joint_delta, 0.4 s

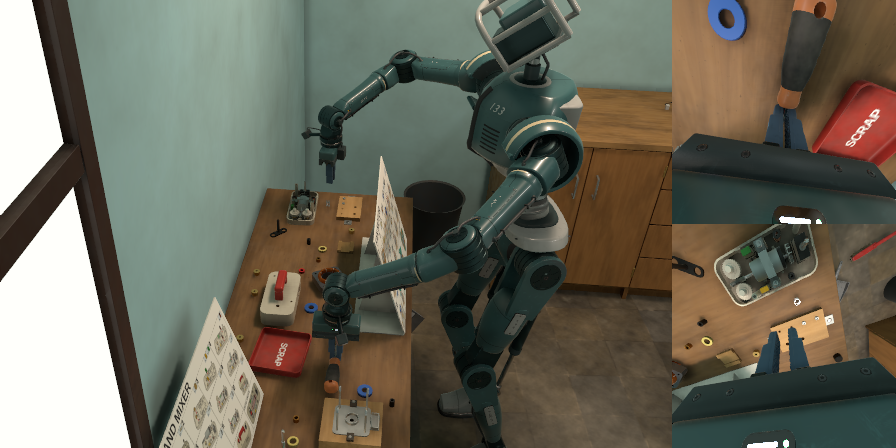R joints 78 50 -98 85 -97 73 -124, 498 -301 130, -1 -1 -100, -32 -95 2, 13. L joints 65 42 -93 55 -94 62 94, 534 371 29, 1 -1 -100, 98 -18 1, 5. Torso joints 476. Base. Camera 654 1619 1275, -8 -82 -56, -100 8 2

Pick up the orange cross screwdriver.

L581568511623493594545495 B500500500
